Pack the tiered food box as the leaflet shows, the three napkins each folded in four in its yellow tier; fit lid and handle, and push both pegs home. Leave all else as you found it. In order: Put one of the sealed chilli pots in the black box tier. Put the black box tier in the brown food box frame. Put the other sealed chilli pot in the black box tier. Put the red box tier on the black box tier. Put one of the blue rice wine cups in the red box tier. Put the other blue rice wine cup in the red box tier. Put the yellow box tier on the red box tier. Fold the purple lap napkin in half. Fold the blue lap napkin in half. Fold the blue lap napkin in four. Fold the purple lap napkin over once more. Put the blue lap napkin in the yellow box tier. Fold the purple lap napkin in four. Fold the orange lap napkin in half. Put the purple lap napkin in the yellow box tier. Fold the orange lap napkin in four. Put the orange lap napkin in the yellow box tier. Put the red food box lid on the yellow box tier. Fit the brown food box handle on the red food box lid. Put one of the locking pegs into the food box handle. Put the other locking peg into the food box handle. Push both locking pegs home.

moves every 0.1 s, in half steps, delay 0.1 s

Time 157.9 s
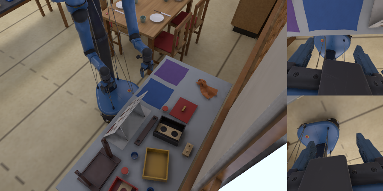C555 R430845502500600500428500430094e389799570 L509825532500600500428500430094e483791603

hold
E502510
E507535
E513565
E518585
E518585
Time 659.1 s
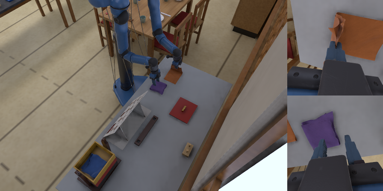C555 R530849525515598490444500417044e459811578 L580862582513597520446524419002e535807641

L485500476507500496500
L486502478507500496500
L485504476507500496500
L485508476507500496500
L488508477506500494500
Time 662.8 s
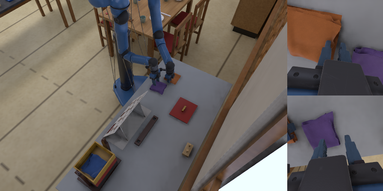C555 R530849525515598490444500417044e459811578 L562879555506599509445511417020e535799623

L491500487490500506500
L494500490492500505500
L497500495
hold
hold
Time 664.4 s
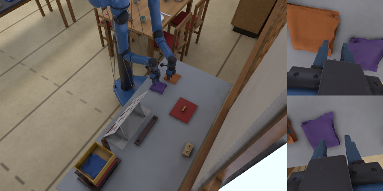C555 R530849525515598490444500417044e459811578 L564867557500600500445500417034e535804632

L524474537500500500503
L524474537
L524478537501500502504
L526482538
L527484539500500500505
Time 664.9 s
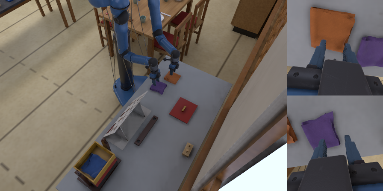C555 R530849525515598490444500417044e459811578 L570861566499600499445499417041e535806638

L527490539498500501500
L527496539497500502504
L528498537
L525498532498500501500
L519500526
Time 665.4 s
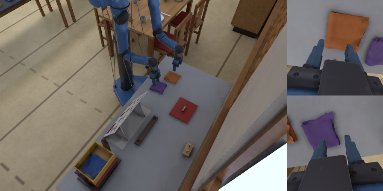C555 R530849525515598490444500417044e459811578 L579858577498600497445497417050e535808645

L514500517498500501500
L506500510
hold
hold
hold
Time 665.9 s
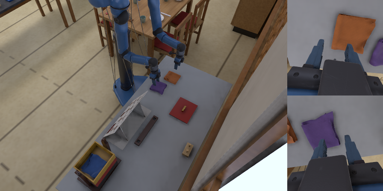C555 R530849525515598490444500417044e459811578 L581858581497600496445495417050e535808647

R504504510501498502503 L499506498
R510510520503496505500 L499512498
R513514527503496508500 L496518498
R517518534503496508505 L493524497
R520522539503494508500 L493528497
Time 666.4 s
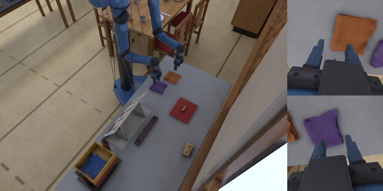C555 R532852530511599492447499415049e460811577 L580862580497600496445495417050e535808647

R521524544504494510500 L493530497
R522522545505494511500 L492532495
R522522545505494511503 L492532495
R521526544504494510500 L495528496502498499500
R520532539503494508500 L497526499
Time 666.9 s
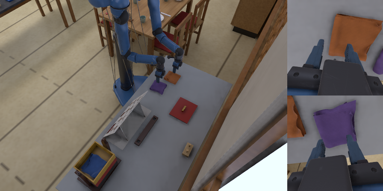C555 R538859542501600495452497412052e464811575 L578870579497600497445496417050e534808647

R517538530503494505500 L497522499
R512544523501494502500 L497520499
R509548518500494500500 L499516498
R506548513 L500512500
R503538508 L500510500
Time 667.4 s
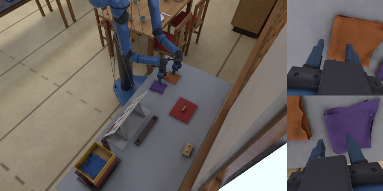C555 R542871549498600496457496410052e467811574 L578876579498600497445496416050e535808646

R500530504 L498510501
R500524500 L500510500
R500520500 L500512500
R500518500 L500510500
R500516500 L500508500
